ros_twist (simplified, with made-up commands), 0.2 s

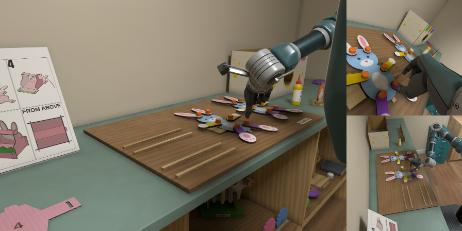R 449 -329 76, 23 -22 -95, 44 -84 30, 17, tips 15 25 124, 15 70 125, 6 43 74, -10 40 66, -22 39 59. Base. Camera 19 417 312, 69 -66 -30, -69 -72 1

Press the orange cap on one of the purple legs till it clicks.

twist: {linear: {x: -0.001, y: 0.000, z: -0.002}, angular: {x: -0.06, y: 0.02, z: 0.06}}
gripper: {position: 0.016}
thumb: {thumb_x: 0.000, thumb_y: 0.000, thumb_z: 0.000}
index: {index_x: 0.000, index_y: 0.000, index_z: 0.000}
middle: {middle_x: 0.000, middle_y: 0.000, middle_z: 0.000}
ring: {ring_x: 0.000, ring_y: 0.000, ring_z: 0.000}
little: {little_x: 0.000, little_y: 0.000, little_z: 0.000}
cmd_vel: {linear: {x: 0.000, y: 0.000}, angular: {z: 0.00}}
